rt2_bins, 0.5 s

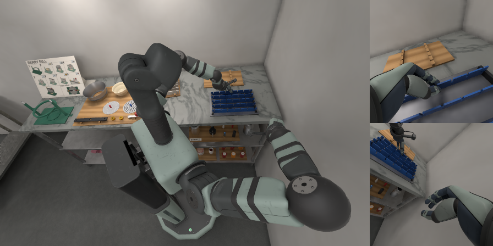R 483 -134 183, 14 9 -99, 85 49 17, 14, tips 13 26 105, 20 53 106, 5 52 106, -9 34 55. L 628 280 36, 44 -35 -83, -43 -89 14, 4, tips 12 -28 105, 19 -43 106, 5 -46 105, -8 -34 53. Base. Camera 20 -328 862, 21 55 -81, 85 -51 -13

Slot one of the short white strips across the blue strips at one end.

0 128 128 128 128 128 128 210 128 128 128 128 128 128 128 128 128 128 128 128 98 147 171 128 128 128 209 129 130 128 128 121 128 128 124 128 128 128 130 128 128 128
